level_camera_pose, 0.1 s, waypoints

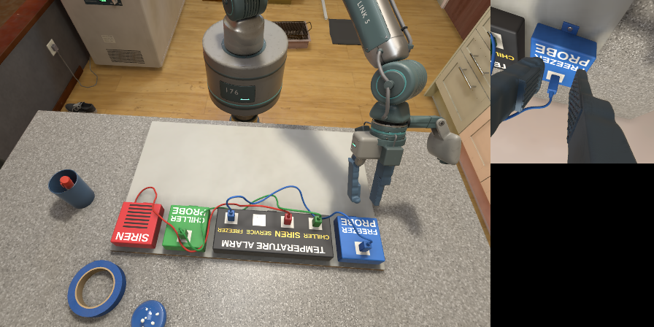R 286 549 259, 2 85 -53, 100 -3 -2, 30. Base. Camera 1574, 1 85 53, 100 -1 0
R572637315502585447600497498030 B500500500

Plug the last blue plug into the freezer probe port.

R572634320502585447600496498030
